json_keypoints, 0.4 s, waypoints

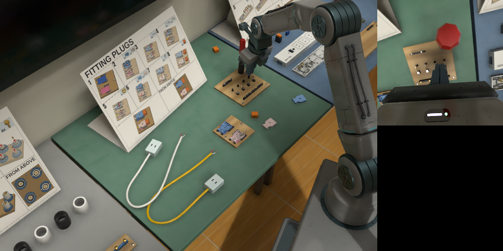R 509 -372 822, 17 -8 -98, -42 -91 0, 0. Base. Camera 146 788 1932, 30 -57 -76, -90 -44 -2
{"arm": {"points": [488.2, -361.8, 939.5, 513.3, -362.4, 821.7, 504.7, -380.8, 821.7]}, "base": [0.0, 0.0, 0.000]}

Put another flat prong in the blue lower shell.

{"arm": {"points": [487.6, -257.4, 945.2, 506.6, -272.5, 827.2, 489.0, -282.1, 827.3]}}
